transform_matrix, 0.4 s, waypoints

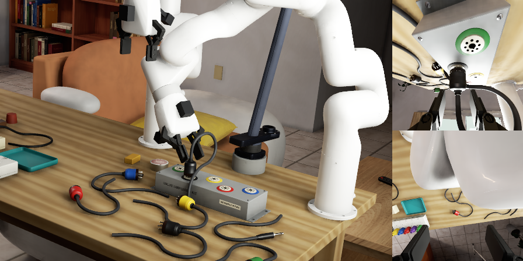R 381 -93 1139, 0 0 -100, 0 100 0, 89. L 297 34 900, 6 65 -76, -100 9 -1, 43. Camera 1468 1117 1425, -71 -65 -28, -69 72 8
right matrix: -1.000 0.000 0.000 0.381 0.000 1.000 0.000 -0.093 0.000 0.000 -1.000 1.139; gripper: 0.089
left matrix: -0.066 -0.996 0.065 0.297 -0.754 0.093 0.650 0.034 -0.653 -0.006 -0.757 0.900; gripper: 0.043

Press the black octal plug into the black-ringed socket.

right matrix: -1.000 0.000 0.000 0.381 0.000 1.000 0.000 -0.093 0.000 0.000 -1.000 1.140
left matrix: -0.071 -0.996 0.060 0.298 -0.752 0.093 0.652 0.036 -0.655 0.002 -0.756 0.910
